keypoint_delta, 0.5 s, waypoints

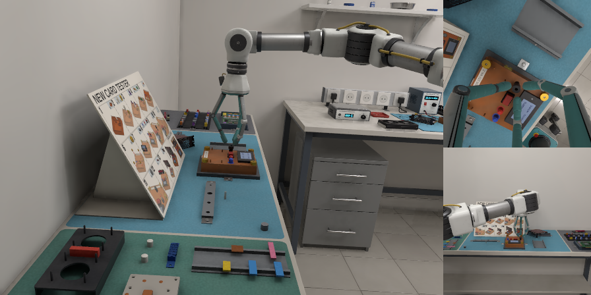R 50 321 1078, 0 100 0, 100 0 0, 24, tips 0 -19 200, 16 9 199, -16 9 199. Base. Camera 398, 2 31 95, 100 -6 0

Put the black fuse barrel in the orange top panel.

R500504497512500499488500499t500507500i494497500m506496500 B500500500
